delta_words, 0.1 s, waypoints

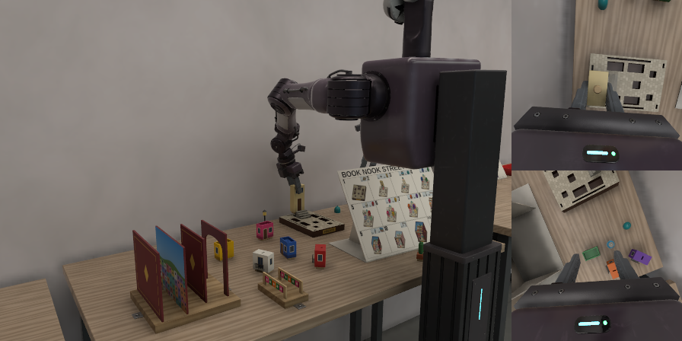R 443 320 1671, -30 95 -7, -21 1 98, 60. L 156 400 1650, 29 94 18, 52 0 -85, 28. Base. Camera 532, 0 19 98, 100 2 0

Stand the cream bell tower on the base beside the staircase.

R right 0 L right 1 down 2 near 5 close 27 B500500500
